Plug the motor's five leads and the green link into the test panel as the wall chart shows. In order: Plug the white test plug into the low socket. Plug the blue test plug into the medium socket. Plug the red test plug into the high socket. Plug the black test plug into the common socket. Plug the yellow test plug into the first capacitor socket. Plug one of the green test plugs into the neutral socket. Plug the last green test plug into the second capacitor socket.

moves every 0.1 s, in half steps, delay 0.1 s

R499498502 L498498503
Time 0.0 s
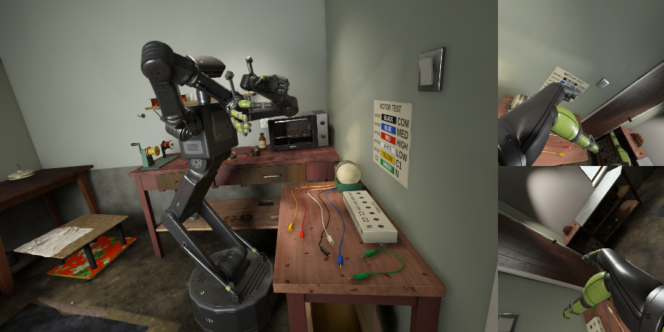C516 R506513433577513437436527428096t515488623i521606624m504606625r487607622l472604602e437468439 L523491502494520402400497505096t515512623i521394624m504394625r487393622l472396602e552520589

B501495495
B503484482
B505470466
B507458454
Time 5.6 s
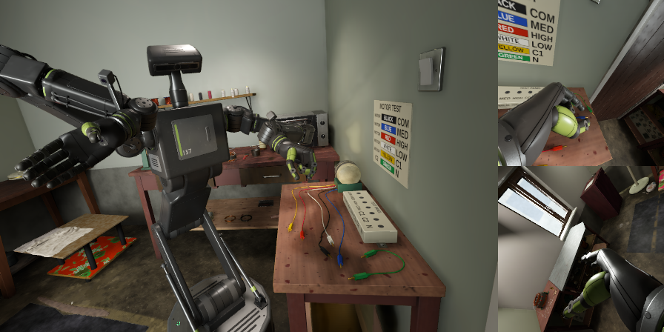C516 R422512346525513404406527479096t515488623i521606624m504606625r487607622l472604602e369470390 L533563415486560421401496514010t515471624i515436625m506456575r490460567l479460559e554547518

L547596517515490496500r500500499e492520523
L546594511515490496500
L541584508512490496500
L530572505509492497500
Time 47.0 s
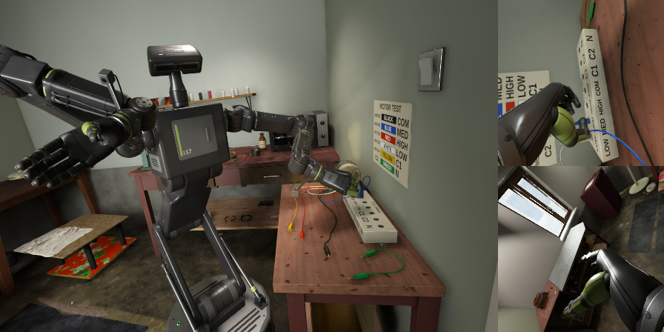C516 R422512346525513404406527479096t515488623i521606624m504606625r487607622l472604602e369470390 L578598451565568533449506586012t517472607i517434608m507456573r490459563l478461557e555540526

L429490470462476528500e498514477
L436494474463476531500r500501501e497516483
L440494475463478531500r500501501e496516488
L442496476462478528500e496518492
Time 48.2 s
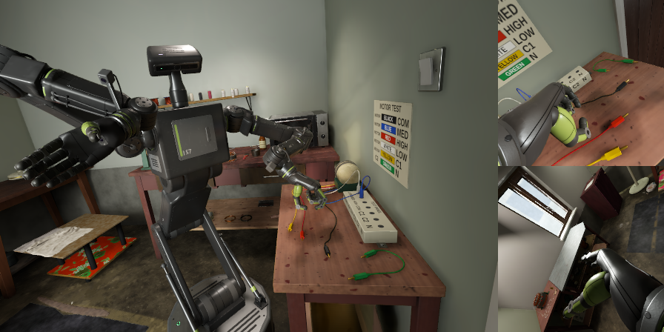C516 R422512346525513404406528479096t515488623i521606624m504606625r487607622l472604602e369470390 L538599432501597474407510535012t517472607i517434608m507456574r490460566l479461559e552553520

L462520485467480524500
L469522489475484519500
L477524492481490514500
L488522497
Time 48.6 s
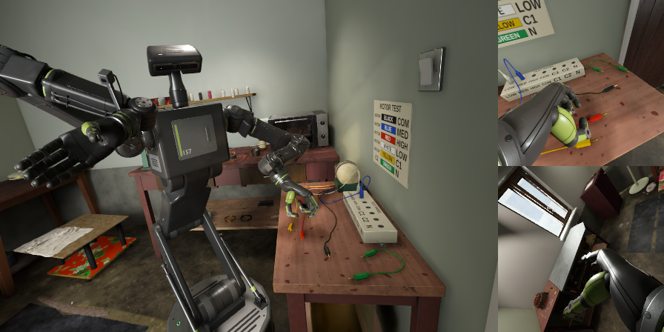C516 R422512346525513404406527479096t515488623i521606624m504606625r487607622l472604602e369470390 L530603428490588454402500521012t517472607i517434608m507456574r490460566l479461559e548560522

L494518498496498502500
L497508501
hold
hold
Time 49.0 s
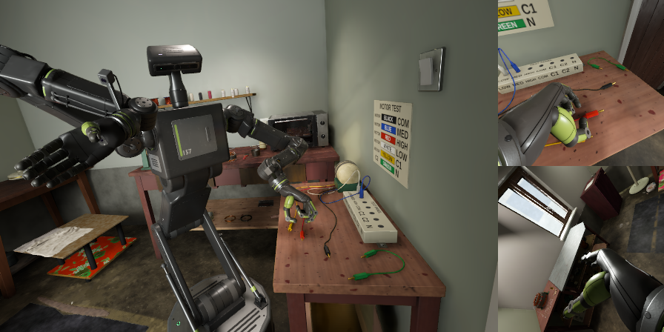C516 R422512346525513404406527479096t515488623i521606624m504606625r487607622l472604602e369470390 L529606427489586451402499520012t517472607i517434608m507456574r490460566l479461559e546563522

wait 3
L502500501
hold
L501498503
hold
hold
L499504494
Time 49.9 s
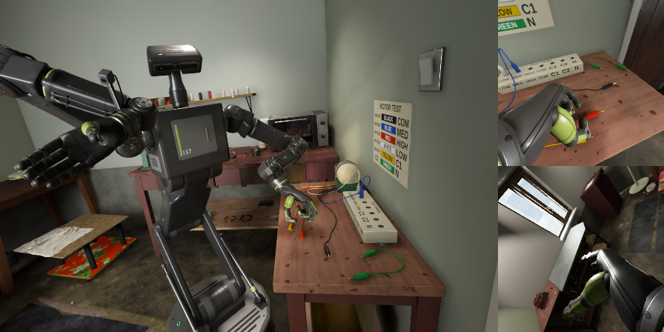C516 R422512346525513404406527479096t515488623i521606624m504606625r487607622l472604602e369470390 L529606427489586451402499520012t517472607i517434608m507456574r490460566l479461559e546563523

L498510484
L497518479501502498500e497508476
L497524476e497508476
L498526482
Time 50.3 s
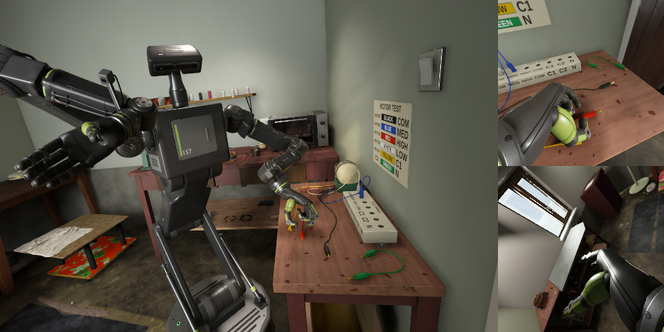C516 R422512346525513404406527479096t515488623i521606624m504606625r487607622l472604602e369470390 L529609424489587451402499520012t517472607i517434608m507456574r490460566l479461559e545564520

L499524490
L499516497
L499508502
L501504503
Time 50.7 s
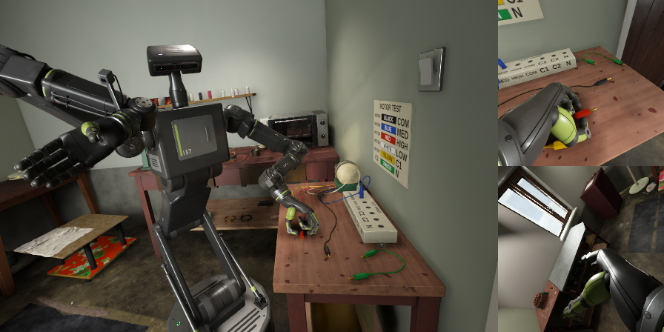C516 R422512346525513404406527479096t515488623i521606624m504606625r487607622l472604602e369470390 L529614421490587451402500520012t517472607i517434608m507456574r490460566l479461559e544567517

hold
Li500501500
hold
Lt500495500i501505500
L499500502501500503500
Li501505500
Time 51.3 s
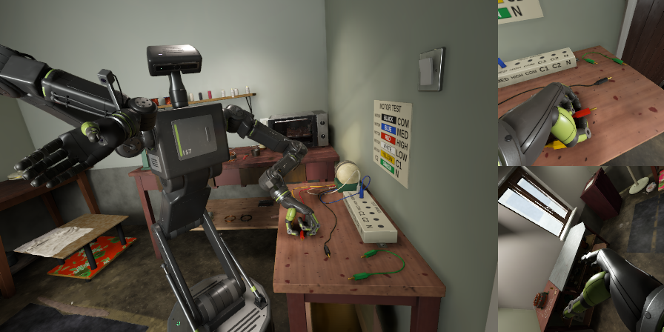C516 R422512346525513404406527479096t515488623i521606624m504606625r487607622l472604602e369470390 L529615421489587451402500520011t518471606i518435608m507456574r490460566l479461559e544567518

Li500505500
Li500505500
Lt499498500i500505500
Lt500501500i500501500
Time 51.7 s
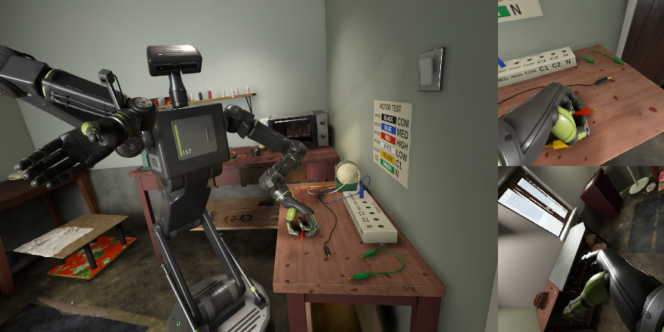C516 R422512346525513404406527479096t515488623i521606624m504606625r487607622l472604602e369470390 L529615421488587451402498520003t518467607i518442608m507456574r490460566l479461559e544567518

Lt500499498i500502498m500500499r500500499l500500499
Lt501497497i501503497m500500497r500500497l500500497
Lt500497498i500502498l501500497
L501498503t500498500i500502500m500500497r500500497
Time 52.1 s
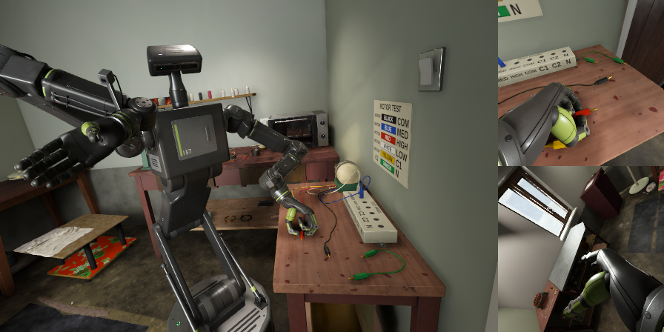C516 R422512346525513404406527479096t515488623i521606624m504606625r487607622l472604602e369470390 L529615421488587452402498520002t518467606i519443607m507456573r490460564l479461558e544567518

Lt499499500m500500497r500500497l500499498
Lm500500497r500499498
L499496502
L502488501m500500498r500499499
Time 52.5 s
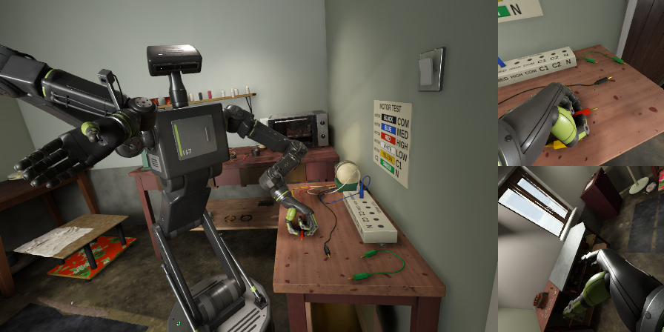C516 R422512346525513404406527479096t515488623i521606624m504606625r487607622l472604602e369470390 L529615421488587451402498521002t518466606i518443608m507456569r490459561l479460555e544567518

L505476503501500498500t500499499l500500499
L516456508505504496500t500498499i500503499
L529442514511508491500
L544440520521514483500m500500501l501500500e531446504
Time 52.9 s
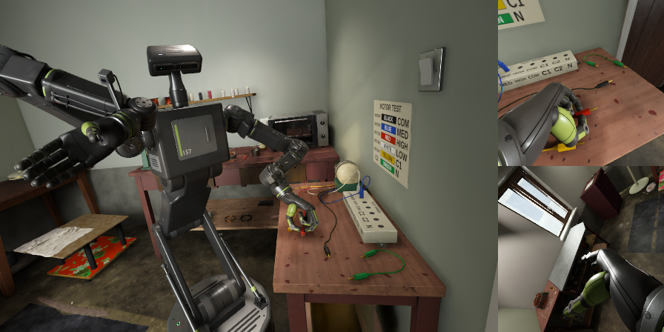C516 R422512346525513404406527479096t515488623i521606624m504606625r487607622l472604602e369470390 L531610422489588453402499521001t518466606i518443608m507456567r490459560l478460554e545564518

L558446529533518476500e534438503
L564454530538522472500
L564464530538522472500
L564470530536522471500
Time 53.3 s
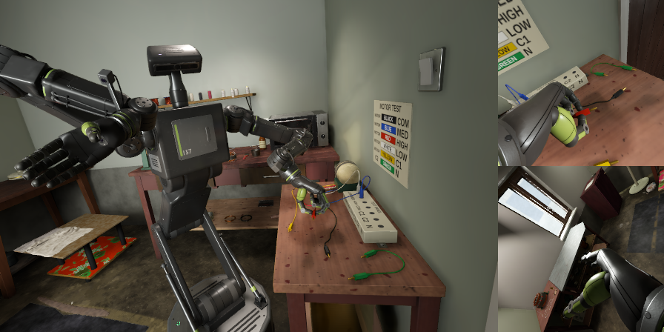C516 R422512346525513404406527479096t515488623i521606624m504606625r487607622l472604602e369470390 L543599428500596474407509535001t518466606i518443608m507456568r490459560l479460554e552553519

L564474530536522471500
L565478529538522472500
L565482529538522472500
L565484529536524471500e508470510
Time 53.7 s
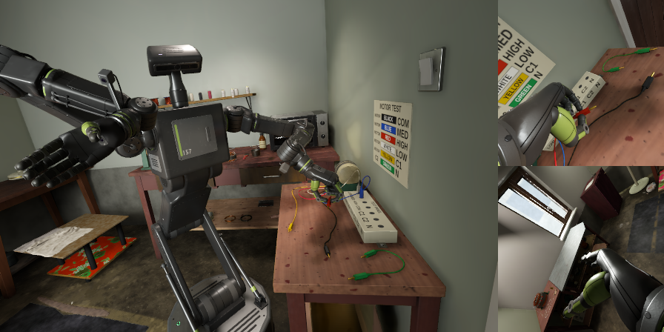C516 R422512346525513404406527479096t515488623i521606624m504606625r487607622l472604602e369470390 L558594435518598499417516553001t518466606i518443608m507456568r490459560l479460554e555545521

L562486529536524471500e508470510
L561488528536522471500i501504498e506476509
L561492528536522471500t501497499m500500499
L562496527536522471500m500500498r499499499l500499499
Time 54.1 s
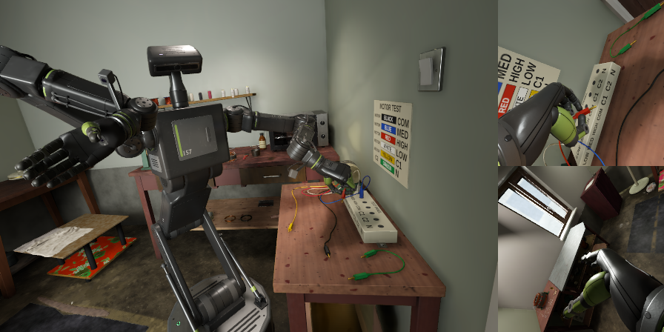C516 R422512346525513404406527479096t515488623i521606624m504606625r487607622l472604602e369470390 L573591442540589520431515571001t518466606i518443608m507456568r490459560l479460554e556539523

L557498526536522471500t500497499r499499498
L552500523535520473500m500500498
L547504519531518475500t500496498i501504497r500500498l500500499
L536510514525516481500t500498499i500503498r500500499
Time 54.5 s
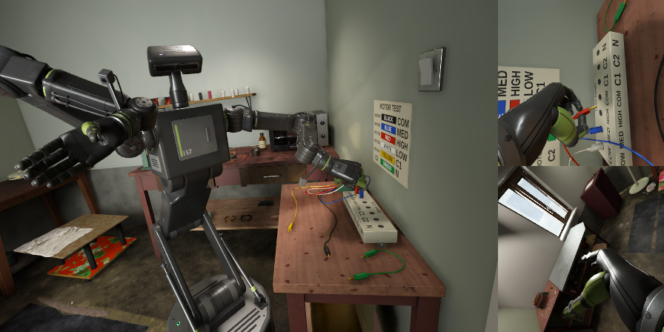C516 R422512346525513404406527479096t515488623i521606624m504606625r487607622l472604602e369470390 L587590448562571534447506584001t518466606i519444608m507456566r490458558l478459553e556537525

L527512510516512487500i500502499m500500501r500500501
L517514507508506491500l501500501
L508514506502502497500m499500502r500501502l501501502
L502508501
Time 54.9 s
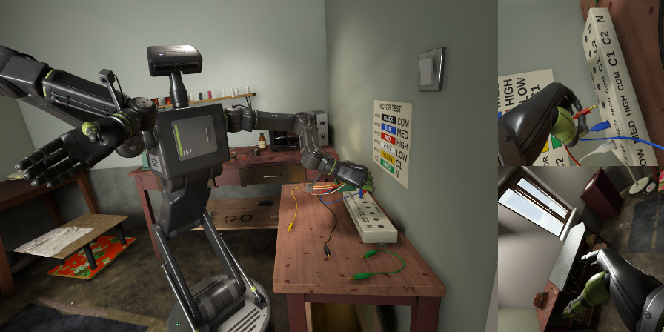C516 R422512346525513404406527479096t515488623i521606624m504606625r487607622l472604602e369470390 L594593450572559537455500589001t518466606i519444608m507456566r490458559l478459553e556537525

hold
hold
hold
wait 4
L500500500503500502500
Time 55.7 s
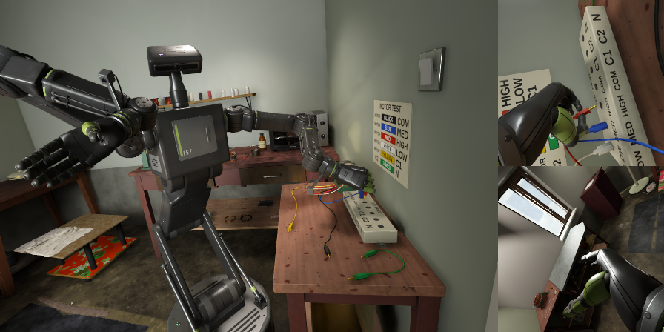C516 R422512346525513404406527479096t515488623i521606624m504606625r487607622l472604602e369470390 L594594450572559536455500589001t518466606i519444608m506456567r490459560l479460554e556538525

L503504502505500503500
L503506502505500503500
L503506502
L502506501502500501500
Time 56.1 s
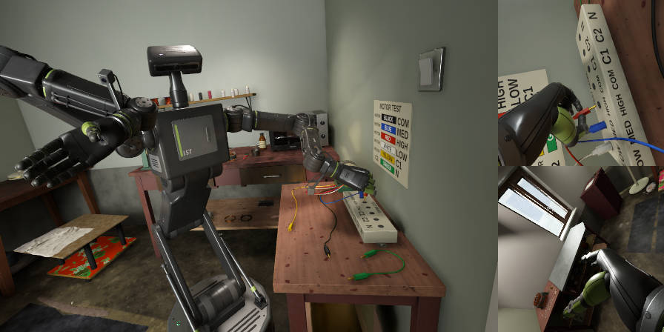C516 R422512346525513404406527479096t515488623i521606624m504606625r487607622l472604602e369470390 L595595450571559538455496589001t518466606i519444608m506456567r490459560l479460554e556538525

L499506502
L497506501
L499504502e501496491
L499502502
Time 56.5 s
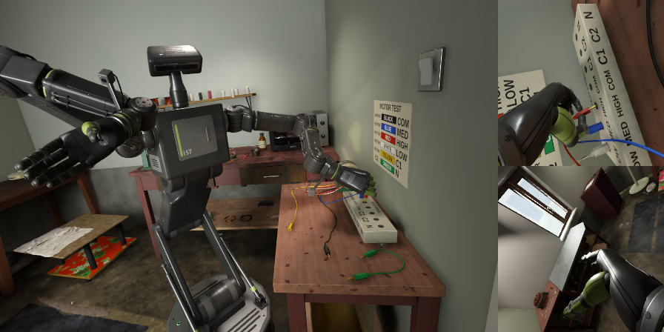C516 R422512346525513404406527479096t515488623i521606624m504606625r487607622l472604602e369470390 L595597450571559539455496589001t518466606i519444608m506456567r490459560l479460554e556538524

hold
hold
hold
L499500502
L499502502
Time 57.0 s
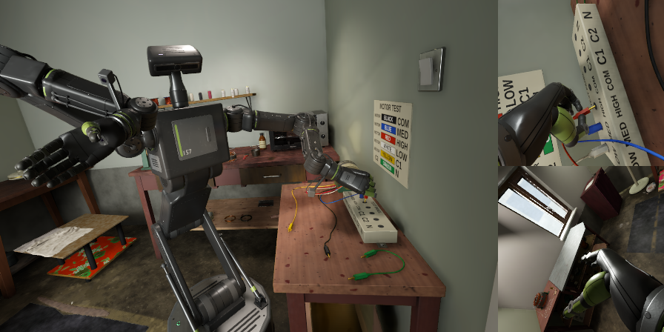C516 R422512346525513404406527479096t515488623i521606624m504606625r487607622l472604602e369470390 L595597450571559539455496589001t518466606i519444608m506456567r490459560l479460554e556537524

hold
hold
hold
L494498498
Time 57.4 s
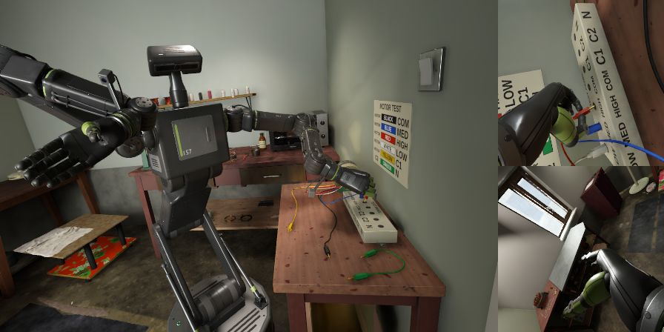C516 R422512346525513404406527479096t515488623i521606624m504606625r487607622l472604602e369470390 L595598450571559539455496589001t518466606i519444608m506456567r490459560l479460554e556538524

L491498496
L486496496
L486496496
L489498495
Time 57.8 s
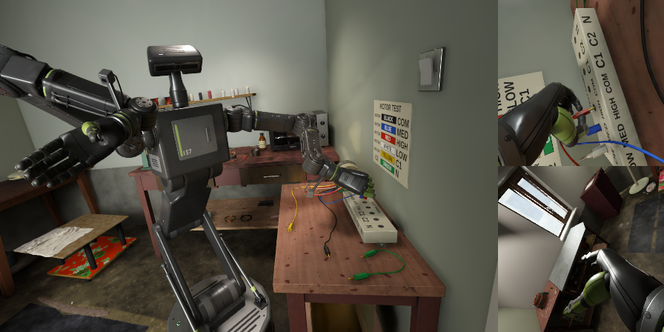C516 R422512346525513404406527479096t515488623i521606624m504606625r487607622l472604602e369470390 L593598450571559539455496589001t518466606i518443608m506456567r490459560l479460554e556538523

L491498496
hold
hold
L497498501
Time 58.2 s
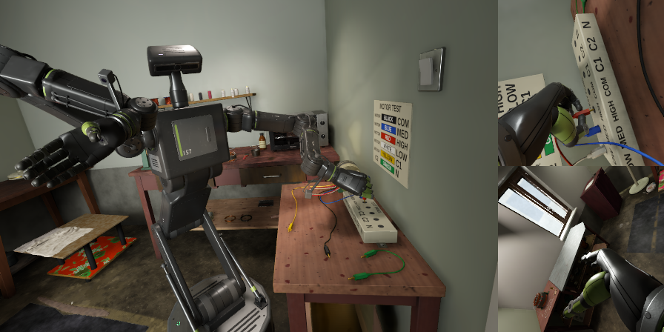C516 R422512346525513404406527479096t515488623i521606624m504606625r487607622l472604602e369470390 L592598449571559539455496589002t518466606i518443608m506456567r490459560l479460554e556538522

hold
Li501505497m500500501r500500501
L499500502t501495498i502507496r500499500
L500504500t501492496i502510494m500500499r500499498l500499499
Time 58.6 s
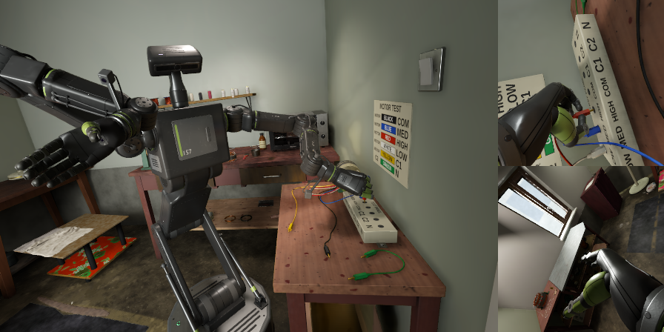C516 R422512346525513404406527479096t515488623i521606624m504606625r487607622l472604602e369470390 L592598449571559539455496589002t518466607i518443608m506456568r490459560l479460554e556538522

L500510500m500500497l500499498
L499512502t501491496r500499497
L499508502m500500497l500499498
L499506502t502490495i502511494m500499498r500499498
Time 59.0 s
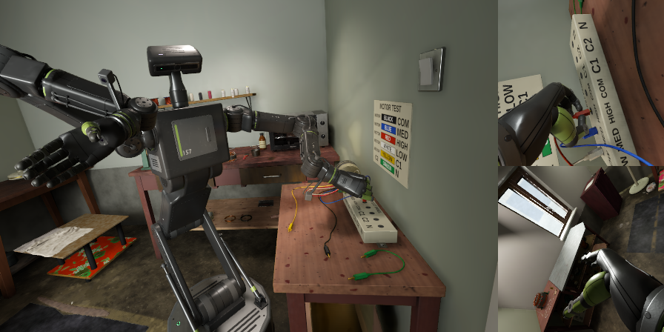C516 R422512346525513404406527479096t515488623i521606624m504606625r487607622l472604602e369470390 L592600448571559538455496589002t517466607i518443608m506456565r490458558l478459553e556539521

L498506503t502487494i502512493
L498504503t502485492i503514491
Lt503484491i502516490
Lt504482489i499517488
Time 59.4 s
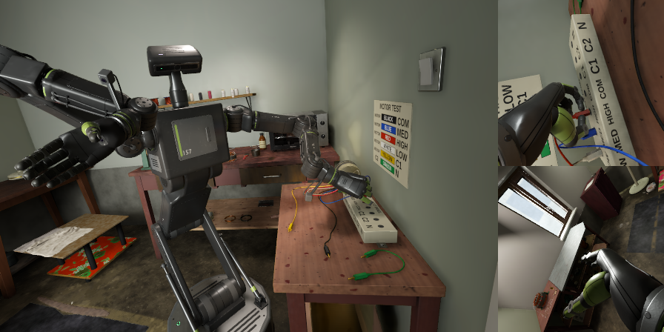C516 R422512346525513404406527479096t515488623i521606624m504606625r487607622l472604602e369470390 L592600448571559538455496589002t516466607i522444608m506455563r490457557l478458551e556540521

Lt504483490i501515490m500500499r500500499l500500499
Lt504484491i502514491
L501498503t504482489i503515490
L501500503t503481488i503517489
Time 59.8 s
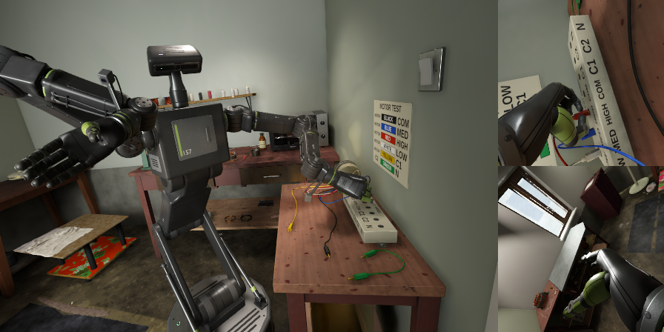C516 R422512346525513404406527479096t515488623i521606624m504606625r487607622l472604602e369470390 L592601448571559539455496589001t518466607i519444608m506455562r490457556l478458551e556540521

L499504504t503480487i504517488
L499506504
L499510504
L499512504
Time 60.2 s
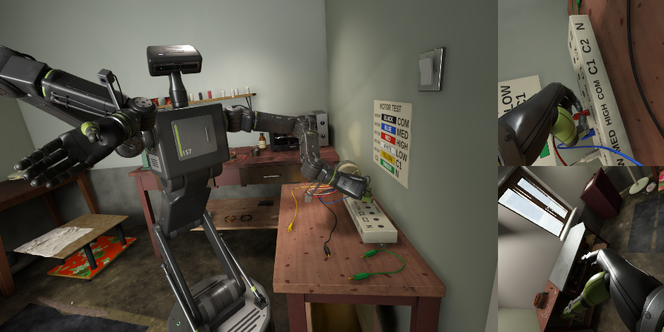C516 R422512346525513404406528479096t515488623i521606624m504606625r487607622l472604602e369470390 L592601448571559538455496589001t519466607i519444608m506455562r490457556l478458550e556540521

L500514507
L500516507
L500516507
hold
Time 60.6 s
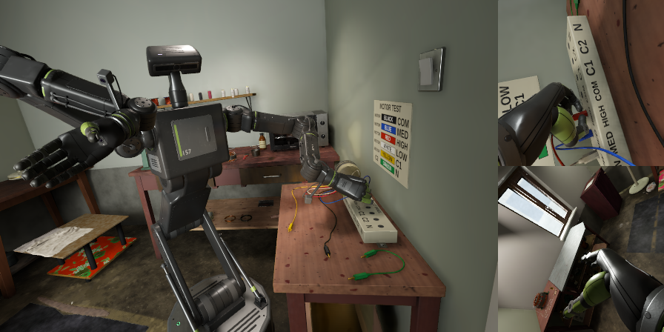C516 R422512346525513404406528479096t515488623i521606624m504606625r487607622l472604602e369470390 L591602448571559538455496589001t517466607i519445607m506455562r490457556l478458550e556541521

Li504516490
L502512508502500501500
hold
L502508508
L500504507
L501500506
L501496506
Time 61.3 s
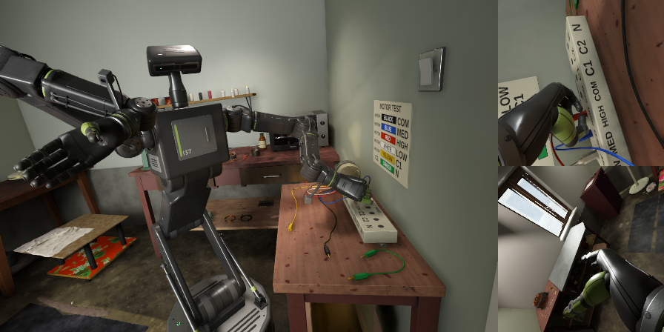C516 R422512346525513404406527479096t515488623i521606624m504606625r487607622l472604602e369470390 L591602448571559539455496589001t517466608i519445607m506455562r490457556l478458550e556541521

L501494506t504479486
L501494503
L501492503
hold
hold
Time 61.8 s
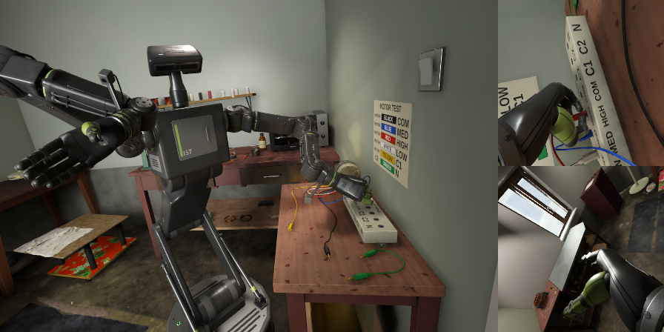C516 R422512346525513404406527479096t515488623i521606624m504606625r487607622l472604602e369470390 L591602448571559539455495589001t518466608i519445607m506455562r490457556l478458550e556541521

L499496502t502486492i502510495
Lt500498499i500502499
L497496501t500502500i500498500
L496496499t500505501i499496500
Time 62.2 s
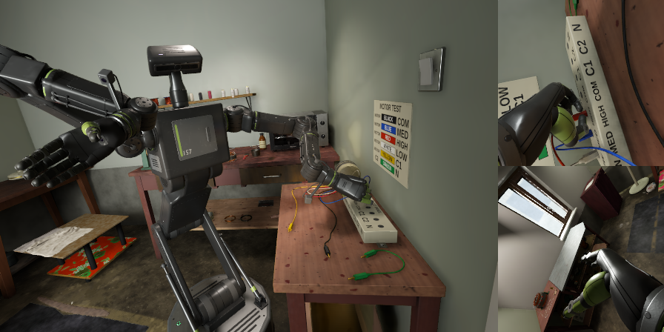C516 R422512346525513404406527479096t515488623i521606624m504606625r487607622l472604602e369470390 L591602448571559539455495589001t518466608i519445607m506455562r490457556l478458550e556541520

L489492495t500508500i499491500m500500502r500501501l500501501
L479488488t500505499i499492500m500501506r500501502l501503503
L461484476496498502500m500501509r500502506l500501504
L445480463488492507500t500499499m500501507r500501504l501501503e500502464
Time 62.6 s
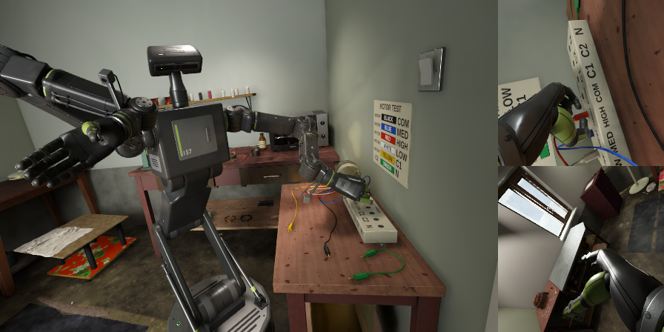C516 R422512347525513404406527479096t515488623i521606624m504606625r487607622l472604602e369470390 L589601447571559539455495589011t518473608i518437607m506456565r490458557l478460552e556541519

L434480454477484516500m500500505r500503504l501500506
L434482451467478521500i500499501r500502503
L438486452462474525500m500500502r500501503
L447490457461474527500m500500502r500500502l500500502
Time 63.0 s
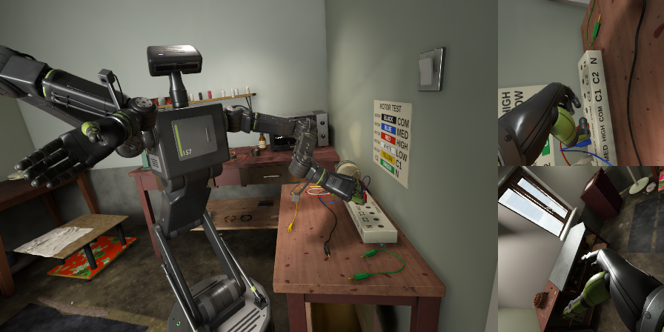C516 R422512346525513404406527479096t515488623i521606624m504606625r487607622l472604602e369470390 L576598437560572535446504584011t518472607i518435607m506457572r490461562l479461558e555543512

L453492459461474527500
L456494461461474527500r500499501e492516480
L458496462461474527500r500499501e492516483
L461498465459474526500r500499501e490520486
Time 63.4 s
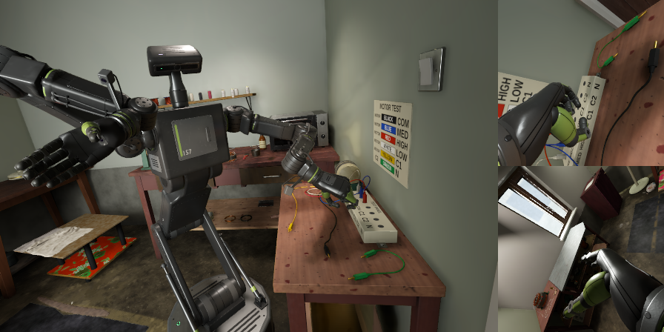C516 R422512346525513404406527479096t515488623i521606624m504606625r487607622l472604602e369470390 L564597427538590521428514568011t518472607i518434608m506457574r490461564l479461560e553547506

L461498465459474526500r500500501
L463500466462474525500
L464504467461474527500
L466504468459474526500
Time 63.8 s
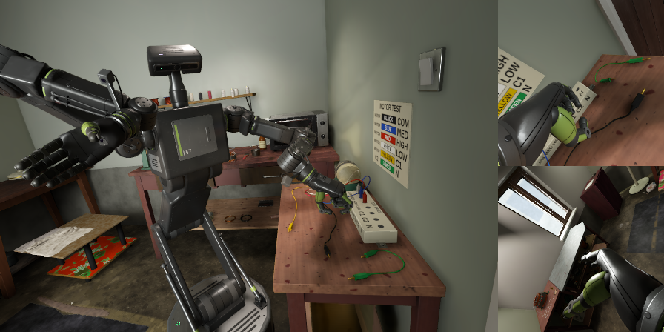C516 R422512346525513404406527479096t515488623i521606624m504606625r487607622l472604602e369470390 L555597418517598498414516548011t518472607i518434608m506457574r490460566l479461560e551552503

L466506468459474526500
L468510469462474525500
L468516472463476523500e481532499
L473518475467478521500
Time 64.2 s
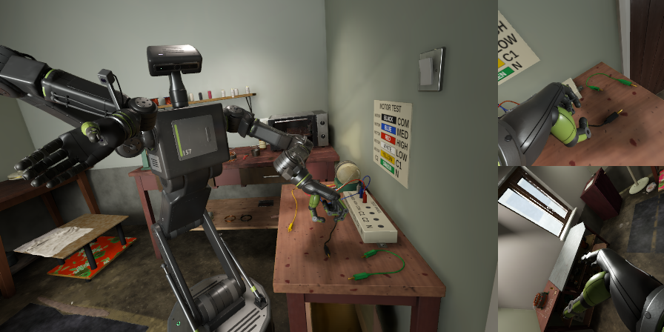C516 R422512346525513404406527479096t515488623i521606624m504606625r487607622l472604602e369470390 L547599410501596471404509525011t518472607i518434608m506457574r490460566l479461560e546560503

L479522481472482517500
L484524487480488513500
L490522493488494507500
L495516497
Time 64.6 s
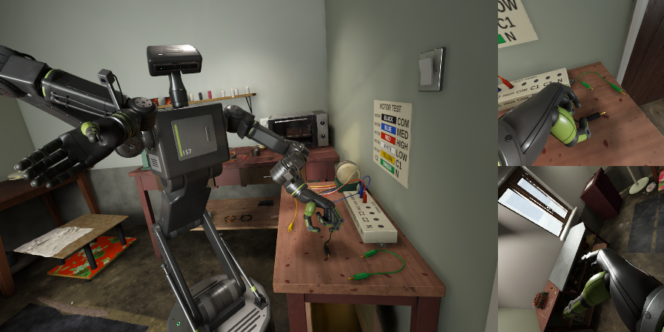C516 R422512346525513404406527479096t515488623i521606624m504606625r487607622l472604602e369470390 L542604404494587452401499511011t518472607i518434608m506457574r490460566l479461560e542567503

L497508501
hold
hold
L501498503
hold
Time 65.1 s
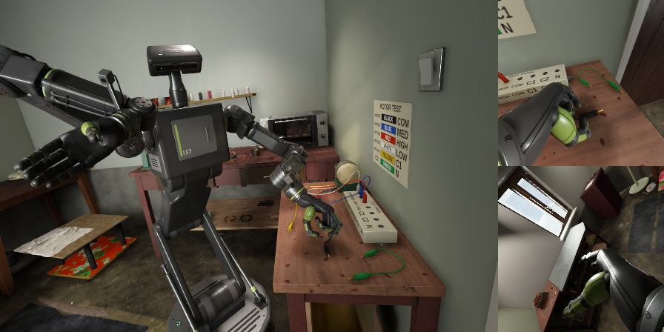C516 R422512346525513404406527479096t515488623i521606624m504606625r487607622l472604602e369470390 L541606404494586450401499511011t518472607i518434608m506457574r490460566l479461560e541568503

hold
L501500503
L502500504
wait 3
L500502493
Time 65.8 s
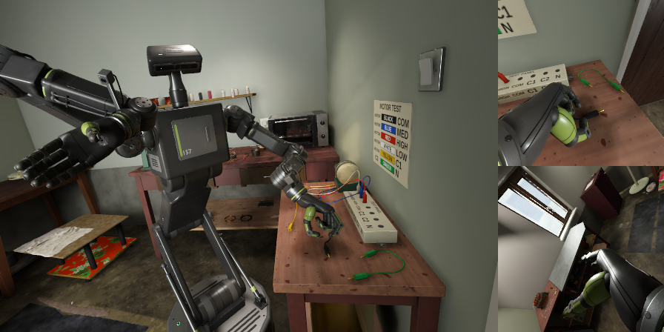C516 R422512346525513404406527479096t515488623i521606624m504606625r487607622l472604602e369470390 L542607404494587450401499511011t518472607i518434608m506457574r490460566l479461560e541568504

L500510486
L499518480
L500524478500498500500
L501526484
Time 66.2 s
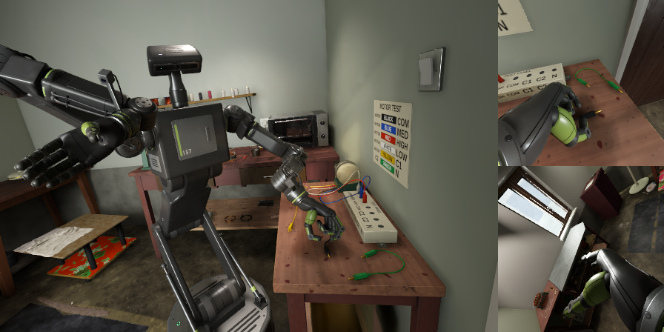C516 R422512346525513404406527479096t515488623i521606624m504606625r487607622l472604602e369470390 L542609401494587450401499511011t518472607i518434608m506457574r490460566l479461560e540569501

L500524493
L500516500
L501508503
hold
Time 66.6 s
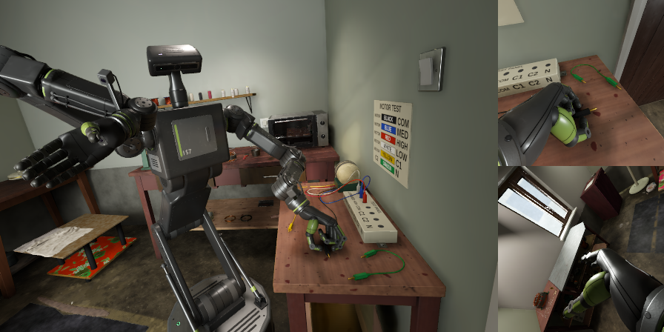C516 R422512346525513404406527479096t515488623i521606624m504606625r487607622l472604602e369470390 L542614398494587450400499510011t518472607i518434608m506457574r490460566l479461560e538571499

L499500502
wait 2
L501500503t500495500i501505500
L501500503501500498500
Li500505500e504496498
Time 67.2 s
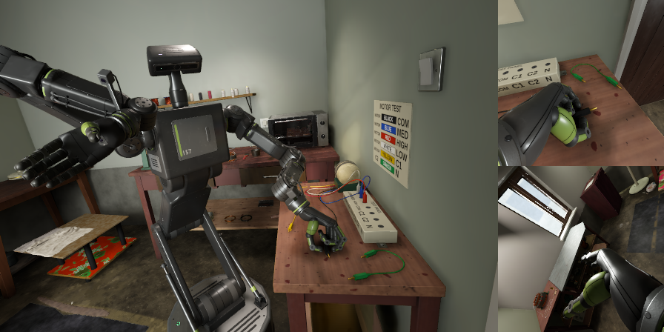C516 R422512346525513404406527479096t515488623i521606624m504606625r487607622l472604602e369470390 L542615398494587450400499510010t518471607i518435608m506457574r490460566l479461560e538571499

L499500502i500505500
Li500505500
L502502501t499498500i500505500
Lt499500500i500501500
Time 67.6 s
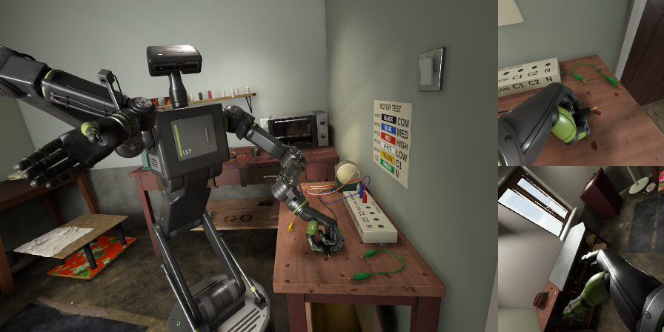C516 R422512346525513404406527479096t515488623i521606624m504606625r487607622l472604602e369470390 L542615398495587451400500510003t518467607i518441608m506457574r490460566l479461560e538571499

Lt500499499i501502499m500500499l500500499
Lt500497497i501504497m500500497r500500497l500500497
Ll501500497
Lt500496498i501505498m500500497r500500497
